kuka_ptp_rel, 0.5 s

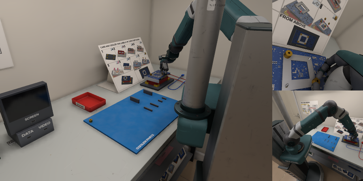R joints -29 56 81 6 0, 653 343 66, 0 0 -100, 88 48 0, 2, tips 18 34 106, 19 58 109, 6 44 70. Torso joints 714. Base. Camera -473 200 478, 87 25 -43, 29 -96 2

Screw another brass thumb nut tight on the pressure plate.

PTP_REL {A1 -0.03, A2 0.06, A3 -0.10, A4 0.04, A5 0.02}
GRIP(6.8)
SET_thumb({thumb_x -1.5, thumb_y -8.4, thumb_z 2.2})
SET_index({index_x -0.5, index_y 10.7, index_z 2.3})
